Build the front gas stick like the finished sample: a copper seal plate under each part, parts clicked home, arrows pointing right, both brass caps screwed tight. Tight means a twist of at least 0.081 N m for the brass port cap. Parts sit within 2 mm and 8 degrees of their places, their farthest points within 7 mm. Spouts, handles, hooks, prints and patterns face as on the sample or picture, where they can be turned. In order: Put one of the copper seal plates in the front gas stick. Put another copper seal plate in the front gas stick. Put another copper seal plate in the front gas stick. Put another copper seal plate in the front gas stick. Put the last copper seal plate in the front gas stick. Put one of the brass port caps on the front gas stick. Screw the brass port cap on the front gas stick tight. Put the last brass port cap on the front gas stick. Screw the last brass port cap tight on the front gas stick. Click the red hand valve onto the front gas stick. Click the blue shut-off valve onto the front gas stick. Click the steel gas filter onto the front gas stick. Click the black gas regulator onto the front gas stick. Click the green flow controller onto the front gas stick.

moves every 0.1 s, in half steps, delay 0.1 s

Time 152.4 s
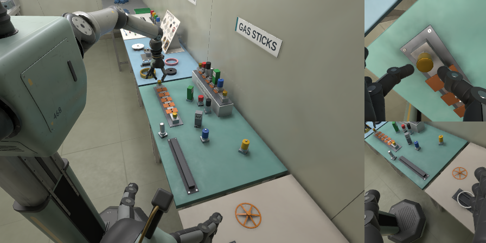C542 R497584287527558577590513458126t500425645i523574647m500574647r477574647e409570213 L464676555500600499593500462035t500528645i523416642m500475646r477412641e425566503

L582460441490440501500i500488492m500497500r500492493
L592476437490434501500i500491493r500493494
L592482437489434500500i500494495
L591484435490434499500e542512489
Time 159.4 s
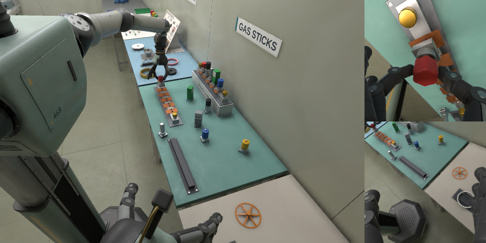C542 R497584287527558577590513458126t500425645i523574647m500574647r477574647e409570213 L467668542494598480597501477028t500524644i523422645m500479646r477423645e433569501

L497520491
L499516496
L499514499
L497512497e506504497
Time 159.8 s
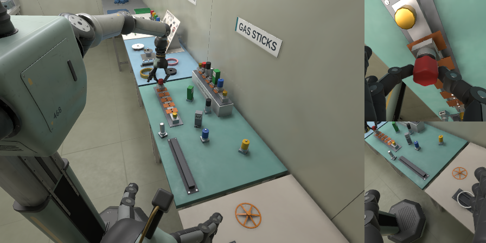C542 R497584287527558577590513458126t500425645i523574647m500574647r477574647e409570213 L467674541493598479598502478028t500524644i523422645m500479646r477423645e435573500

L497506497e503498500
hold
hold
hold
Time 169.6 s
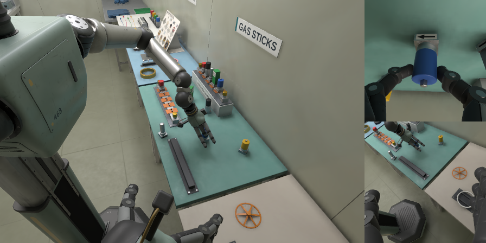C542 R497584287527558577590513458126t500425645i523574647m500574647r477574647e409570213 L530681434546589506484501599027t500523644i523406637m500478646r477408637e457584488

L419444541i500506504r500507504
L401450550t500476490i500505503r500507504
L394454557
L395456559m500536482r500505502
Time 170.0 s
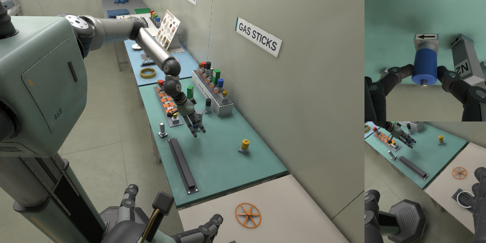C542 R497584287527558577590513458126t500425645i523574647m500574647r477574647e409571213 L515670441546589506483502599027t500523644i523414642m500478646r477416642e443575497

L402456563500498500500i500502501
L406454573
L426464587e378418505
L446484604i500502501r500501501
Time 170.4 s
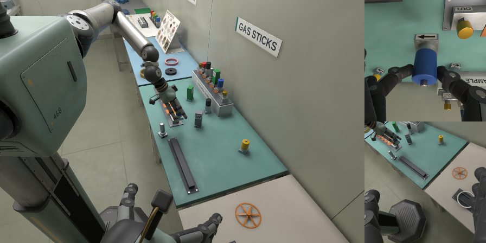C542 R497584287527558577590513458126t500425645i523574647m500574647r477574647e409570213 L494661455546589507482502598027t500523644i523416643m500478646r477421645e418559504

L465508607
L475532597
L483538573
L486532551
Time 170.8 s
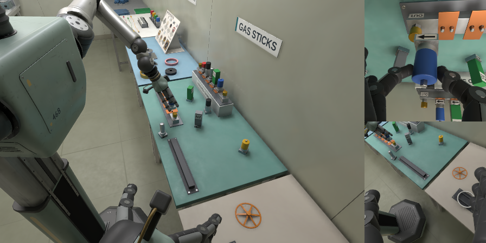C542 R496584287527558577590513458126t500425645i523574647m500574647r477574647e409570212 L486662477545589506482502598027t500523644i523418644m500478646r477422645e403548502

L490516527
hold
hold
L496496499
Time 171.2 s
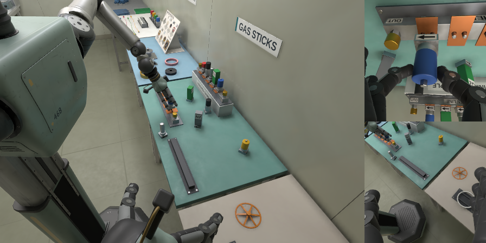C542 R497584287527558577590513458126t500425645i523574647m500574647r477574647e409570213 L484667484545589506482502598027t500523644i523418644m500478646r477422645e402548502

hold
L500504500
L503512503497502500500
L501518504496502499500
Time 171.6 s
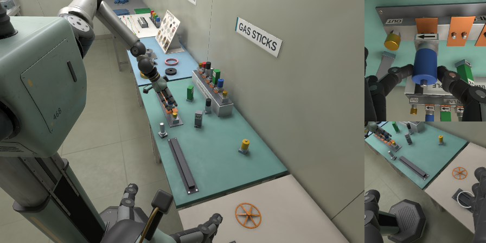C542 R497584287527558577590513458126t500425645i523574647m500574647r477574647e409570213 L484668484545589506482502598027t500523644i523418644m500478646r477422645e403548502

L499516501
L497516500
L499514499
L496514499
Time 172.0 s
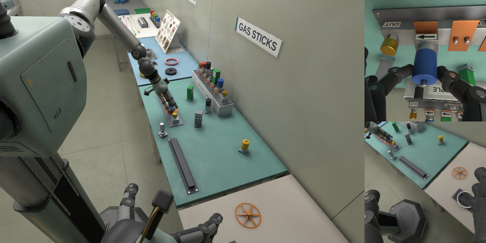C542 R497584287527558577590513458126t500425645i523574647m500574647r477574647e409570213 L485672485546589504483504598027t500523644i523418644m500478646r477422645e405550503

hold
hold
hold
L497504500
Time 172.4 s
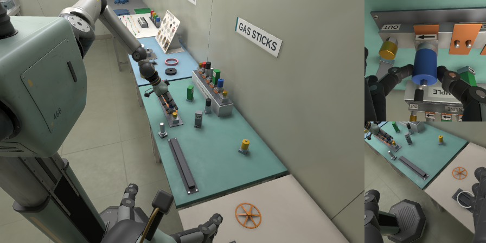C542 R497584287527558577590513458126t500425645i523574647m500574647r477574647e409570213 L485674485546589504483504598027t500523644i523418644m500478646r477422645e406551503

L497512500
L497516500
L497520500
L494524500
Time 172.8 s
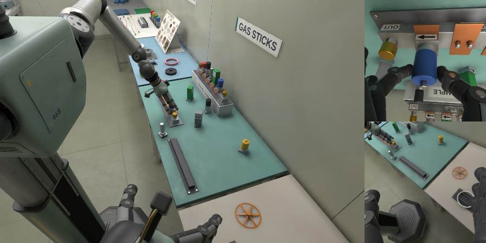C542 R497584287527558577590513458126t500425645i523574647m500574647r477574647e409570213 L485675484546588505483504598027t500522644i523418644m500478646r477422645e407552503

L493526501t500475490i500501500m500538481
L493526501t500474489m500539480
Lt500473488i500502501m500541479
L494514500i500503501
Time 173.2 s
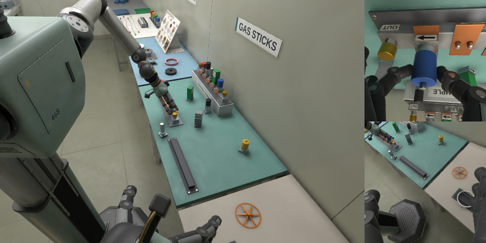C542 R496584286527558577590513458126t500425645i523574647m500574647r477574647e409570212 L485675484547588505483504598026t500522644i523419644m500478646r477422645e408552503

L494504500
L496496501
L496488501
L494486500
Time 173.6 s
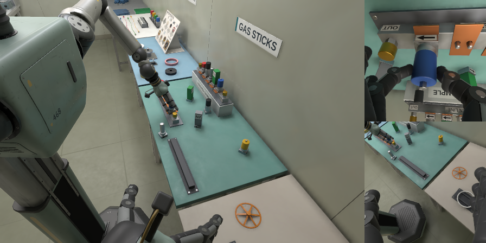C542 R497584287527558577590513458126t500425645i523574647m500574647r477574647e409570212 L485675485546589504483504598027t500522644i523422645m500478646r477422645e407552503

hold
Lt500474489m500540479
Lt500475489m500538480
L497492500t500481493m500530487
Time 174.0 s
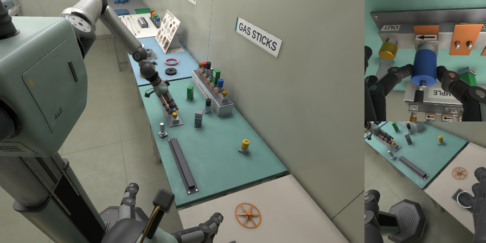C542 R497584287527558577590513458126t500425645i523574647m500574647r477574647e409570213 L485675485545589504483504598027t500522644i523422645m500478646r477422645e407551503

Lt500493498m500511497
L497492500500500500500t500501500m500500501
L497494500m500499500
hold
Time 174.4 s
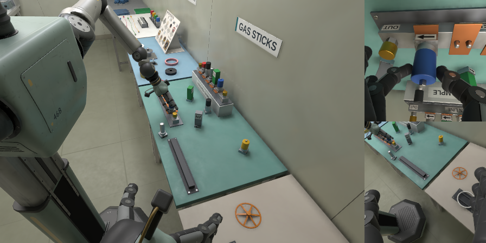C542 R497584287527558577590513458126t500425645i523574647m500574647r477574647e409570213 L485674485545589504483504598030t500523645i523422645m500475648r477422645e407551503

Lt500501500m500501499
L499494499t500503499m500499499
L497478500t500508500i500492496m500495499r500492496e482492498
L496456499t500509500i500484491m500493499r500486492e467484496
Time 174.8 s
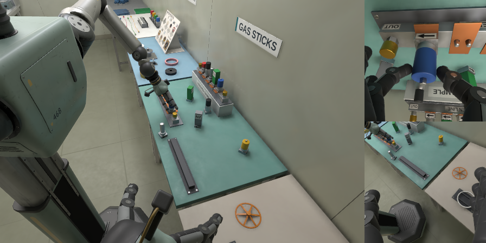C542 R497584287527558577590513458126t500425645i523574647m500574647r477574647e409570213 L485673485545589504483504598034t500525644i523422645m500474647r477422645e406551503

L493430487500504500500t500507500i500483490m500495500r500486492
L486418472501510501500i500485490r500487491
L475440440503522503500i500490492r500488491
L462476408503534503500i500494495r500491493
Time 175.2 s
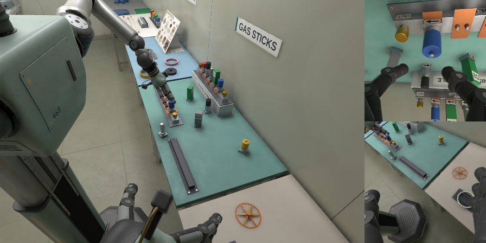C542 R497584287527558577590513458126t500425645i523574647m500574647r477574647e409570213 L482658478545589501492503600047t500533645i523402633m500468647r477404634e396543501

L457512394503540503500i500496497r500494495
L455534392503542503500
L457542402501538501500i500499499
L462538416501532501500
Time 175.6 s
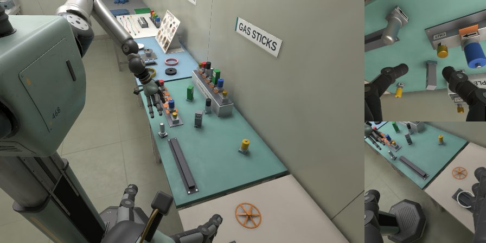C542 R497584287527558577590513458126t500425645i523574647m500574647r477574647e409570213 L473663455542590490521501598047t500533645i523398629m500468647r477398630e401546502

L472530440501522501500
L480520460501514501500
L489510480500508500500
hold
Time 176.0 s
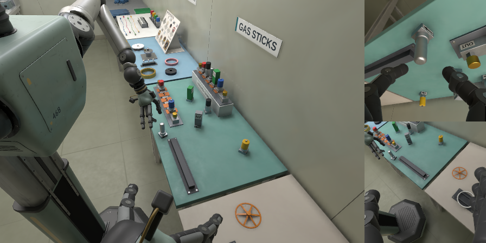C542 R497584287527558577590513458126t500425645i523574647m500574647r477574647e409570213 L469668446540591486533500594047t500533645i523398629m500468647r477398629e406550503

hold
hold
L503514494
L509530489499500499500
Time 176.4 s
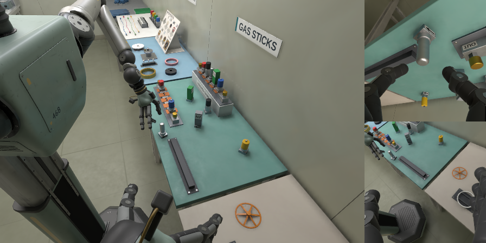C542 R497584287527558577590513458126t500425645i523574647m500574647r477574647e409570213 L469668446540591486533501594047t500533645i523398629m500468647r477398629e406550503

L514542486
L518544490
L517540492
L514530494
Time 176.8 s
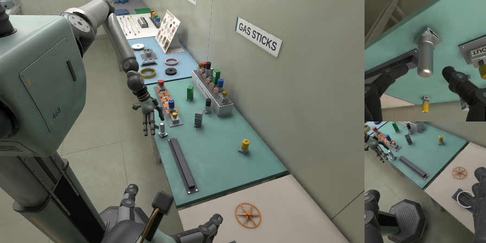C542 R497584287527558577590513458126t500425645i523574647m500574647r477574647e409570213 L473678443540590485533501594047t500533645i523398629m500468647r477398629e416560504

L506516497
hold
hold
hold
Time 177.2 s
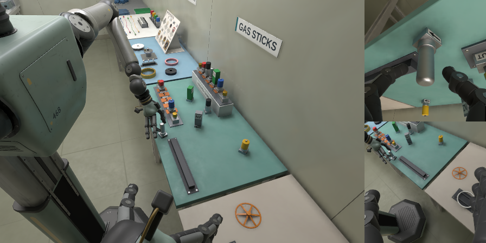C542 R497584287527558577590513458126t500425645i523574647m500574647r477574647e409570213 L474680443540590485533501594047t500533645i523398629m500468647r477398629e417562504

Lt500499500m500502500
Lt500495500m500505500
Lt500492500m500508500
Lt500489500m500510500
Lt500489500m500511500
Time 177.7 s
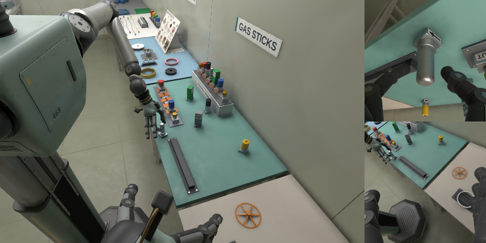C542 R497584287527558577590513458126t500425645i523574647m500574647r477574647e409570213 L474680443540590485533501594037t500529645i523398629m500474647r477398629e417561504

Lt500489500m500510500
Lt500492498i500502502m500512496r500502501
Lt500482492i500505505m500528486r500506505
L497496500t500472485i500506505m500542473r500506505
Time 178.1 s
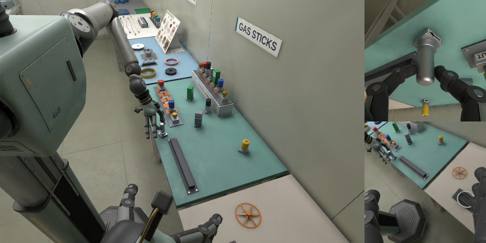C542 R497584287527558577590513458126t500425645i523574647m500574647r477574647e409570213 L474680443540590485533501594020t500520645i523398630m500483646r477399630e417562504

L499478501t500471484i500506505m500542472r500506505
L496456510500494500500t500470484i500506505m500544470r500506505
L484446538500478500500i500506505r500507505e443454500
L470446569500462500500i500507505r500507504
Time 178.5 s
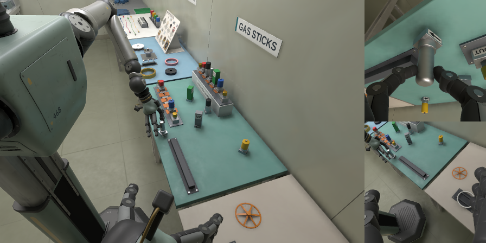C542 R497584287527558577590513458126t500425645i523574647m500574647r477574647e409570213 L474676443540590486532501595017t500518644i523404635m500484646r477405636e415558504

L463450593499450499500m500545469r500507504
L461456606499442499500r500507504
L464460609500440500500i500503502r500507504e435444477
L467458612499438501500r500507504e438448474
